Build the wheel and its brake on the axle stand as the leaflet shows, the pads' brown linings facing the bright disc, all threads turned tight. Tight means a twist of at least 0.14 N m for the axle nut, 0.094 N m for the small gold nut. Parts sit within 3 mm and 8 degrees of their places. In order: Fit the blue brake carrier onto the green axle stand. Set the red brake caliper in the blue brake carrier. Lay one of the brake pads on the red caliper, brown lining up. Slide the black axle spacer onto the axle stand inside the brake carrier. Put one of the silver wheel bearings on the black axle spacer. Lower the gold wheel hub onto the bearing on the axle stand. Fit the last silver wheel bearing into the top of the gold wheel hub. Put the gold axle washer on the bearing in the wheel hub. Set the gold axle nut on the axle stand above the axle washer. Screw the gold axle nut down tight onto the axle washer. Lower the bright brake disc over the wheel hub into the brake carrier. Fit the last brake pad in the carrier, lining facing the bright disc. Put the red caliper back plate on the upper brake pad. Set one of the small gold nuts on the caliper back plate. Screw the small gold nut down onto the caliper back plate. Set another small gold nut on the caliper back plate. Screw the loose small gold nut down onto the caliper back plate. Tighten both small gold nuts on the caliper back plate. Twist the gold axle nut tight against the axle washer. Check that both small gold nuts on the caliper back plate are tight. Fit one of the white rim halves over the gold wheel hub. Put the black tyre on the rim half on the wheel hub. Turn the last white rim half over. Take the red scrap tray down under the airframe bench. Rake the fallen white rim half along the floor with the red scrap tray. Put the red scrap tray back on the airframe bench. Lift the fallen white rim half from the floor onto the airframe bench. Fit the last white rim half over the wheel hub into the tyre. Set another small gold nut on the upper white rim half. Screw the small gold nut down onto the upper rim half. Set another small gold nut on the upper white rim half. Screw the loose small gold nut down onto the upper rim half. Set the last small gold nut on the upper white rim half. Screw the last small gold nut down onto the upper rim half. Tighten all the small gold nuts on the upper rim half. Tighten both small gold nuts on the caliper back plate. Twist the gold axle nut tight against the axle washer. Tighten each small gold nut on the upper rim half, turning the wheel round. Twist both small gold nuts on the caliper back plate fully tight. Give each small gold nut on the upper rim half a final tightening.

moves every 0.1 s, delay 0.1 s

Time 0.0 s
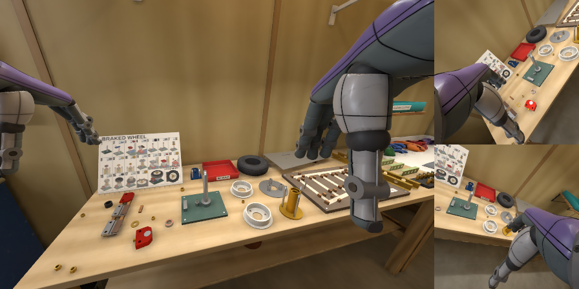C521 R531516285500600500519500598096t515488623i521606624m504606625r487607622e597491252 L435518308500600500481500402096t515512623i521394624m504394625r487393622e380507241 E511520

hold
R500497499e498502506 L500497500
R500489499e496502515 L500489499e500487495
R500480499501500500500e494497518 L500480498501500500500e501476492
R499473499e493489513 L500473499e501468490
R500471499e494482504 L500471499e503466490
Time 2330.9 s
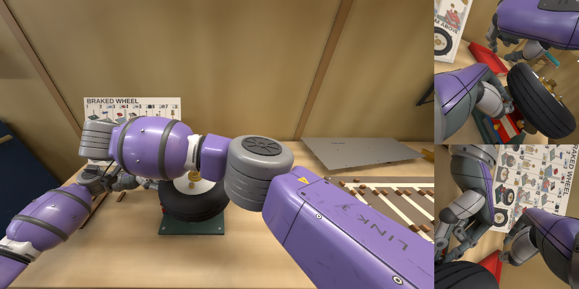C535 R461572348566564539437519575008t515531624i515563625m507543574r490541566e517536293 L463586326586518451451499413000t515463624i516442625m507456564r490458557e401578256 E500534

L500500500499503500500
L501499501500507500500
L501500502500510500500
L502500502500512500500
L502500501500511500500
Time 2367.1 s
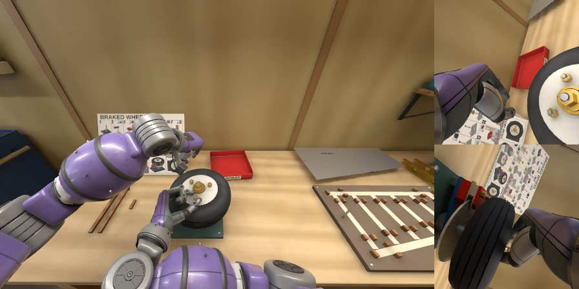C535 R484588318573524563436496576009t515530624i515563625m506544569r490541563e535594267 L478577349477592533435511425010t515471624i515436625m506457574r490460566e412563283 E500534

Ri499502501m500500502
Rm500500502
Rm500500502
Ri500501500m500500502
R501500501m500500502
R501500500500499500500m500500502
R501500500500495500500
R502501499500489500500m500500501e518506497
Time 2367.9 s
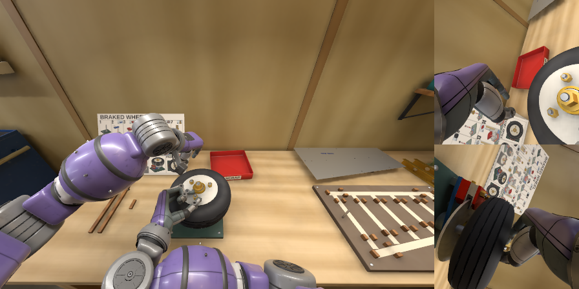C535 R484587318573524564435496576009t515530624i515563625m506543573r490540566e536594268 L478577349477592533435511425010t515471624i515436625m506457574r490460566e412563283 E500534

R503501498500483500500e529510491
R504501497500477500500
R504500497501471500500i500499500
R506501497501466499500
R507500498500464500500
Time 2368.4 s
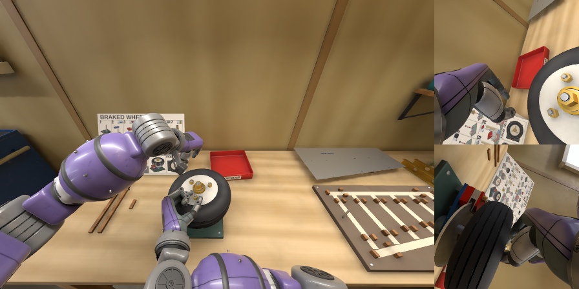C535 R485587317548524585413496550009t515530624i515564626m506543574r490540566e553596266 L478577349477592533435511425010t515471624i515436625m506457574r490460566e412563283 E500534

R507500499500464500500e574467512
R506500500499465500500
R506500500499468500500
R505500501499472500500
R504500501500478500500
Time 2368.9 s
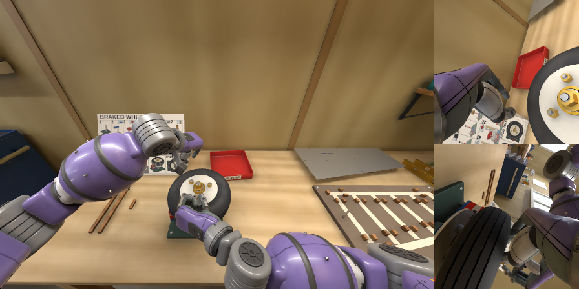C535 R485587317490524597400496491009t515530624i515564626m506543574r490540566e588580270 L478577349477592533435511425010t515471624i515436625m506457574r490460566e412563283 E500534

R503500502500486500500
R502501502499492500500
hold
R500500501500499500500
hold
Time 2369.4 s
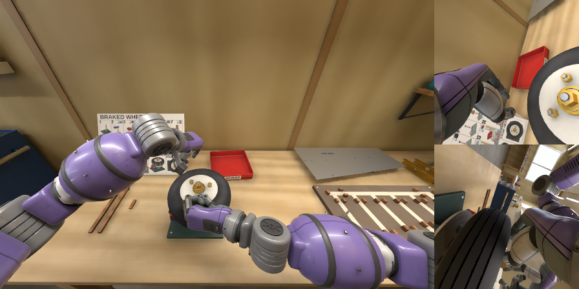C535 R486587317468525591405496468009t515530624i515564626m506543574r490540566e598571270 L478577349477592533435511425010t515471624i515436625m506457574r490460566e412563283 E500534

hold
R499500500
R499500499
R499500499
hold
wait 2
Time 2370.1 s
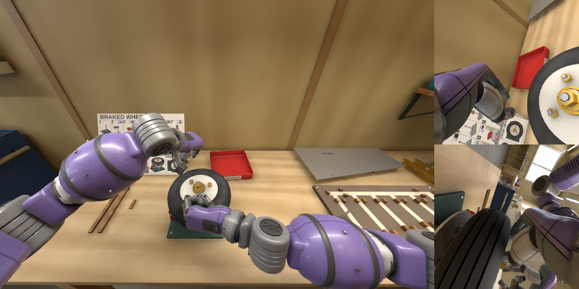C535 R485587317468524591405496468009t515530624i515564626m506543574r490540566e597571271 L478577349477592533435511425010t515471624i515436625m506457574r490460566e412563283 E500534

Rt500505500i500495500
hold
Ri501494500
Rt500499500i501494500
Rt500503499i500497499
Rt501510497i501491496m500500498r500500499
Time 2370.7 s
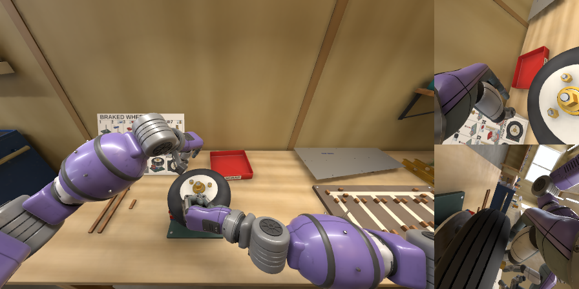C535 R485587317468524591406496468004t515532625i516558626m506543574r490540566e597571271 L478577349477592533435511425010t515471624i515436625m506457574r490460566e412563283 E500534

Rt502517495i503486494m500500497r500500497
Rt502518494i503484494m500500497
Rm500500497r500500497
Rm500500497r500500497
Rm500500497
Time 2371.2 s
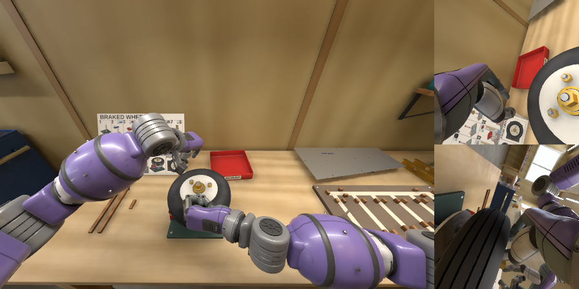C535 R485587317468524591405496468001t515535624i517557625m506544570r490540562e597571271 L478577349477592533435511425010t515471624i515436625m506457574r490460566e412563283 E500534

Rm500500497r500501497
hold
R499500500500501500500t503525489i504476488m500500497r500501497
R499500500500503500500t504532485i506469483m500500497
R499500499500505500500t504533484i506468482r500501498
R499500499500508500500m500501498
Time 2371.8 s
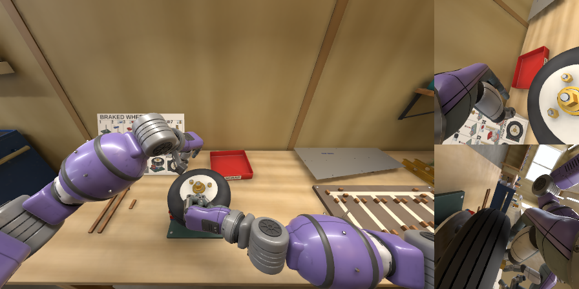C535 R485587317469524592405496469000t515535624i516557625m506544565r490542557e597572271 L478577349477592533435511425010t515471624i515436625m506457574r490460566e412563283 E500534

R498500500500510500500t505534484r500501499
R498500500500510500500i506469483
R499501500500509500500
R501505502499508499500t507521489i505475485e490508500
Ri505478487m500500499e494503501
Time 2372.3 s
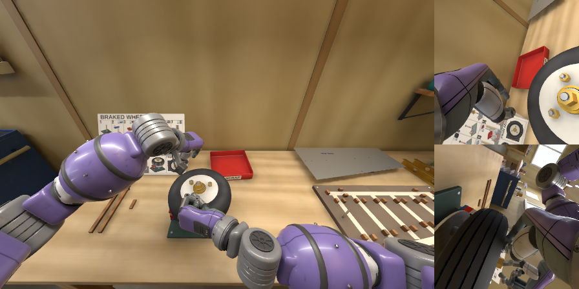C535 R485586317483524596401495483000t510550619i518547621m506545563r490543556e591578270 L478577349477592533435511425010t515471624i515436625m506457574r490460566e412563283 E500534

R501501502500502500500t506487507i497516506m500499511r500497510
Rt506490507
hold
Rt508499501i500501501m500500502r500500501
R501499497t509504498i501494498m500500497r500500497
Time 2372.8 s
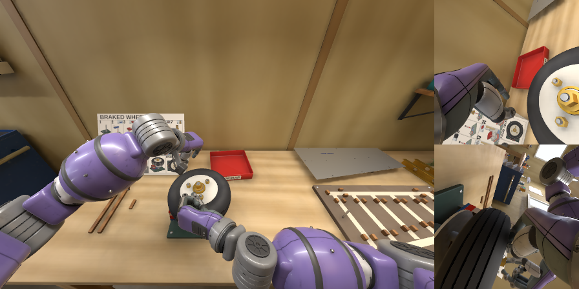C535 R485587317487524596401496488000t508550621i518548622m507544573r490540565e589579270 L478577349477592533435511425010t515471624i515436625m506457574r490460566e412563283 E500534

R501499495t507494502i500503502
Rt506493503i499507503m500500497r500500497
Rm500500497r500500497
Rt506494502i500507503m500500497r500501498
Rt505492502i500508503
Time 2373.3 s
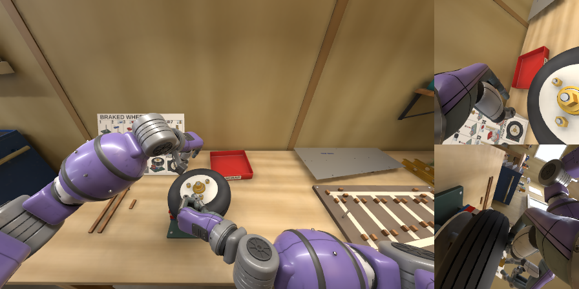C535 R485587316487524596401496488000t508549620i518546622m507544569r490540561e589580270 L478577349477592533435511425010t515471624i515436625m506457574r490460566e412563283 E500534

Rt505487503i500512504m500500502r500500502
Rt504482503i499517504m500500506r500500505
Rt504482503i499518504r500500505
Rt503489502i499509501m500500504
Rt503490503i498503500
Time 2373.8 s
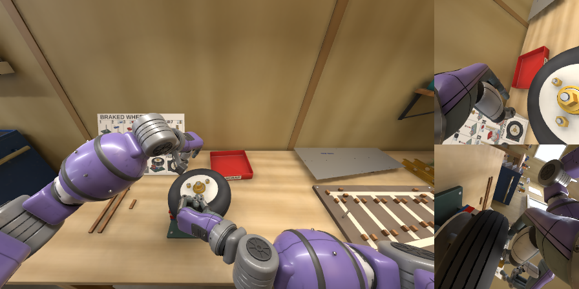C535 R485587316487524596401495487002t511536622i518563627m507544573r490541565e589580270 L478577349477592533435511425010t515471624i515436625m506457574r490460566e412563283 E500534

Rt504490503
Rt505490503i499499499
Rt506489503
Rt506489503
Rt507490503i499500500
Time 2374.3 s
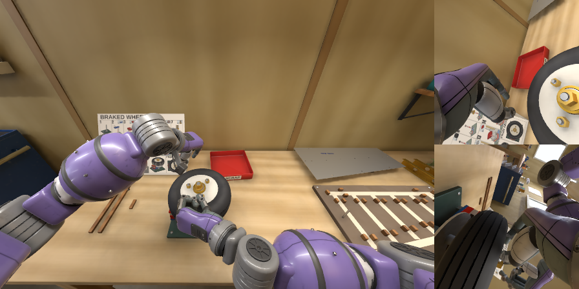C535 R485586315487524596401495487006t513533623i516564626m507544574r490541566e589580270 L478577349477592533435511425010t515471624i515436625m506457574r490460566e412563283 E500534

Rt507490503
hold
Rt508490502
R502503498499502499500
R502502490499503499500
R498501489500507497500t508490502
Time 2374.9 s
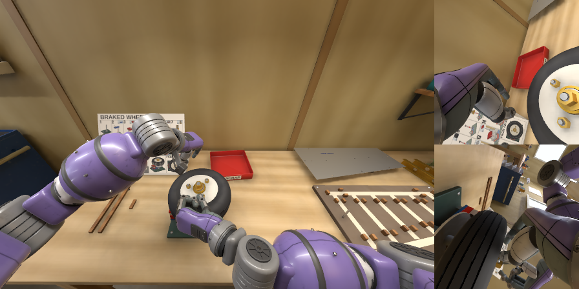C535 R485586315487524596401496488008t514531625i515564626m507544574r490541566e589580270 L478577349477592533435511425010t515471624i515436625m506457574r490460566e412563283 E500534

R492501495500513494500t508494501
R485499502500517492500t502501500
R483499505500519492500t495507498
R486502504500515493500t494508498
R493507501500509496500
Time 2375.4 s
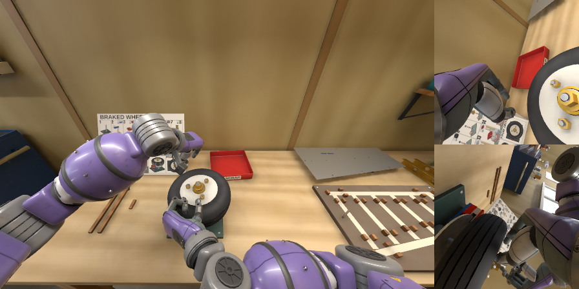C535 R481586313512524596401506511014t519525626i515564626m507544574r490541566e570589272 L478577349477592533435511425010t515471624i515436625m506457574r490460566e412563283 E500534

R498508500500504498500
R500506500
R500505500499499500500e503498502
R502504499499498500500
R505504498499495499500
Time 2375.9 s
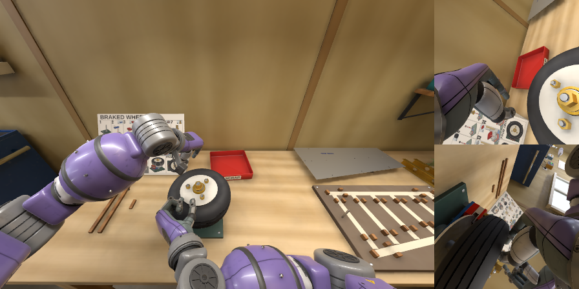C535 R479588314521523595402509519009t515530624i515563626m507544574r490541566e563591272 L478577349477592533435511425010t515471624i515436625m506457574r490460566e412563283 E500534

R508504496499492499500
R511504495499489499500
R515504494500486498500i501497499
R519504494500483498500i501496499
R521504496500480499500i501495499
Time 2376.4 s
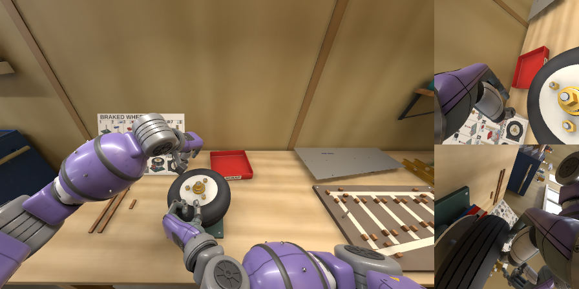C535 R483588312506524597401509504010t515530624i515567626m507544574r490541566e575587272 L478577349477592533435511425010t515471624i515436625m506457574r490460566e412563283 E500534

R521504497499481499500i501495499
R519504499499485499500i501494499
R516504500499487499500
R515503501499488499500i501494499
R515504502500488499500i501493499
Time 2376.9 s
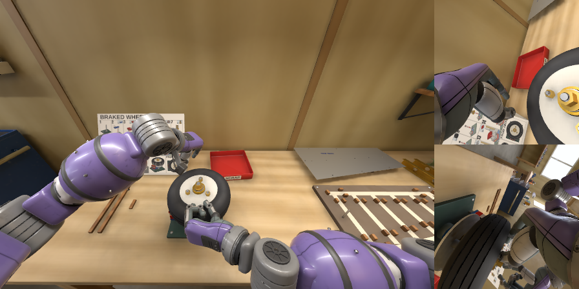C535 R490588310478523595403509476010t515530624i515566626m507544574r490541566e598573269 L478577349477592533435511425010t515471624i515436625m506457574r490460566e412563283 E500534

R515504503500488499500
R514504504500489498500i502492499
R515504505499489498500
R516504507499487499500
R520504510500483499500i502492498
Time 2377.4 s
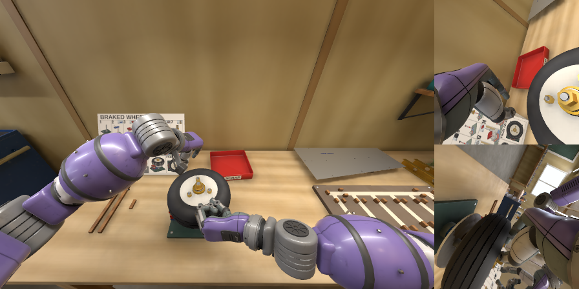C535 R495588311460523588410510457009t515530624i515565626m507544574r490541566e608561266 L478577349477592533435511425010t515471624i515436625m506457574r490460566e412563283 E500534

R521504513500482499500
R520504515500483499500
R517504515500485499500i502492498
R515503514500487499500
R511503511500490499500
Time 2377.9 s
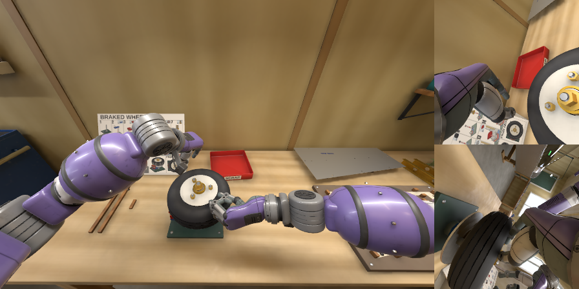C535 R502588316435523573427510432008t515530624i515563625m507544574r490541566e612545269 L478577349477592533435511425010t515471624i515436625m506457574r490460566e412563283 E500534

R507504507500494499500
R505504505500497499500i501493498
hold
R502501502500502499500
R499496500500505500500i501494499
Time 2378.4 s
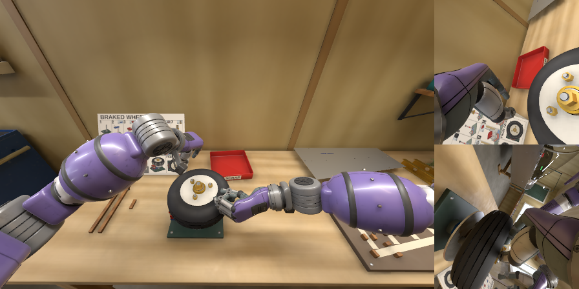C535 R504588319428523565435510425008t515530624i515562625m507544574r490541566e611541271 L478577349477592533435511425010t515471624i515436625m506457574r490460566e412563283 E500534

R494494497500510501500
R488496493499515502500i501497499
R484499490499518502500i499504501
R483501490499519502500i499507502
R483501491499519502500
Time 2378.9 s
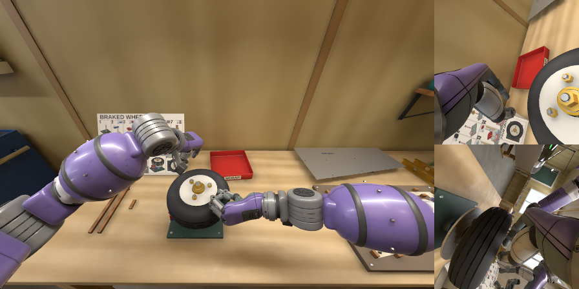C535 R500587317442524578421508439005t515530624i516558624m507544574r490541566e612548268 L478577349477592533435511425010t515471624i515436625m506457574r490460566e412563283 E500534

R483501491499520503500e484548490
R484500492500520503500e478547493
R483500492500520503500e471546495
R483501492499520503500
R483501493499520503500
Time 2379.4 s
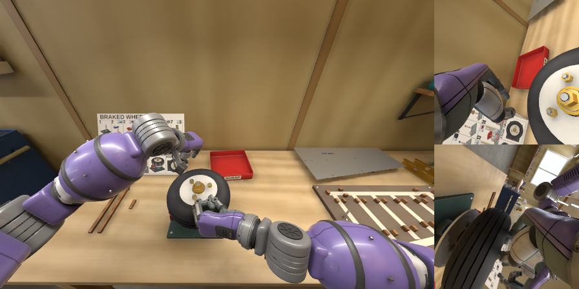C535 R492587313472523593405503470008t515530624i516563626m507544574r490541566e602572264 L478577349477592533435511425010t515471624i515436625m506457574r490460566e412563283 E500534

R487501494499515502500
R494500497
R499500499500502500500
hold
hold
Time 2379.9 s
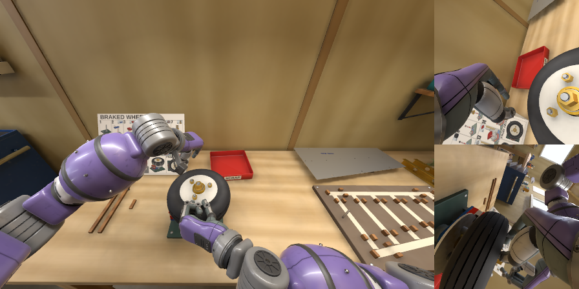C535 R488587311491524597400500491008t515530624i516563626m507544574r490541566e590585263 L478577349477592533435511425010t515471624i515436625m506457574r490460566e412563283 E500534

R495500501500506501500
R491500502500513502500
R488500502500516502500
R489500503500515502500
R492500506500513502500
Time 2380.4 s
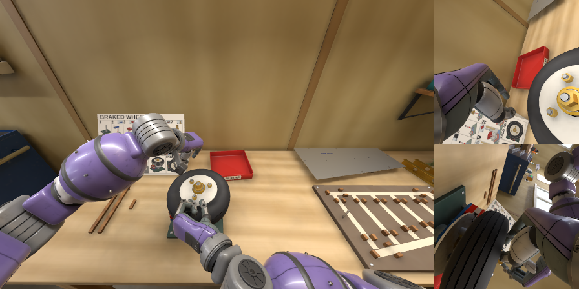C535 R486587312505524597400498505008t515530624i515563626m507544574r490541566e579592261 L478577349477592533435511425010t515471624i515436625m506457574r490460566e412563283 E500534

R496501508500510502500
R499501510
R501501510
R501500507
R500501502500500500500
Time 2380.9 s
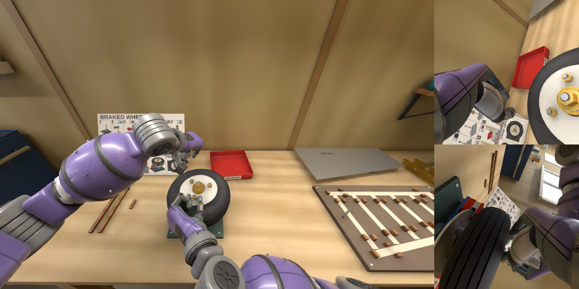C535 R484587316518524595402495519008t515530624i516563626m507544574r490541566e570596261 L478577349477592533435511425010t515471624i515436625m506457574r490460566e412563283 E500534

R500500500
hold
R500500500
hold
R499500500
R499500500
hold
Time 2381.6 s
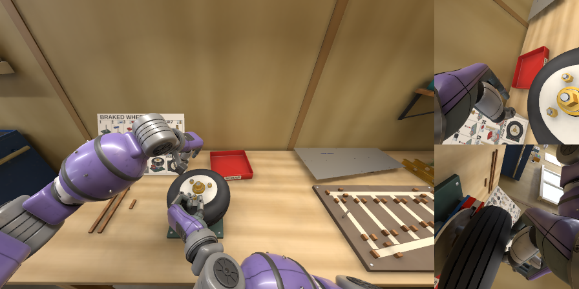C535 R484588317518524595402495519008t515530624i515563626m507544574r490541566e570596261 L478577349477592533435511425010t515471624i515436625m506457574r490460566e412563283 E500534

hold
Rt500505500i500494500
hold
Ri501494500
Rt500499500i501495500
Rt500506498i501492497m500500499
Rt501514496i502486495m500500497r500500497
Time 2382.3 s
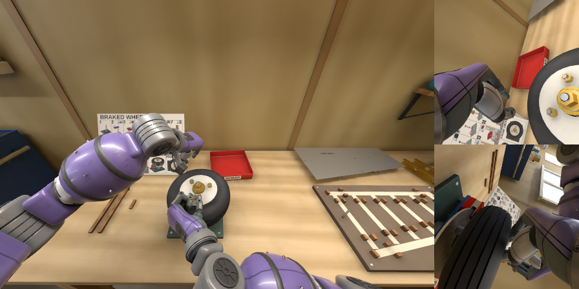C535 R484588317518524595402495519004t515533625i516558627m507544574r490541566e570596261 L478577349477592533435511425010t515471624i515436625m506457574r490460566e412563283 E500534

Rt502519494i503483493
Rm500500497r500500497
Rt502518494i503482493m500500497r500500497
Rm500500497
Rm500500497r500500497
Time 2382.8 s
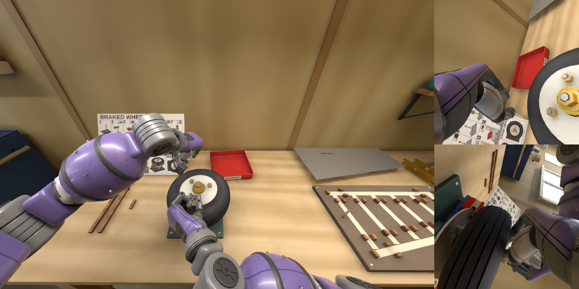C535 R484588317518524595402495519001t515534624i516557626m507544570r490541562e570596261 L478577349477592533435511425010t515471624i515436625m506457574r490460566e412563283 E500534

hold
Ri503483493m500500497r500501497
R500500500500501500500t502520493i503481492m500500497
R500500501500502500500t503521492i504480491m500500497r500501498
R499500501500504500500m500500497r500501498
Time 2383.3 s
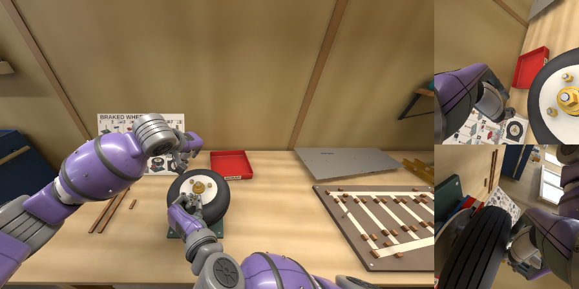C535 R484588317518524595402495520001t515534624i516556626m507544566r490542558e570596261 L478577349477592533435511425010t515471624i515436625m506457574r490460566e412563283 E500534

R499500501500506500500m500501498
R499501501500507500500e486504500
R499501501500508500500
R499500501500507500500
R500500501500505500500
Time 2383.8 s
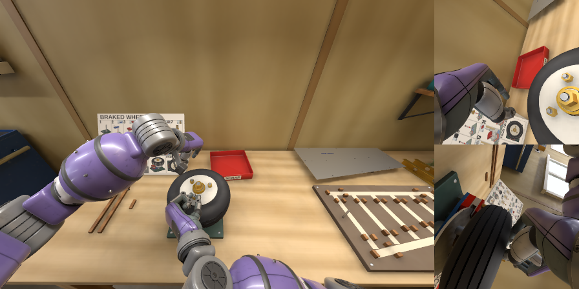C535 R484587317527524593405495529002t515534624i516556625m507545563r490543556e564598260 L478577349477592533435511425010t515471624i515436625m506457574r490460566e412563283 E500534

R500501501500503500500
hold
hold
R501500501
hold
R501500501500501500500t505531486i506473486
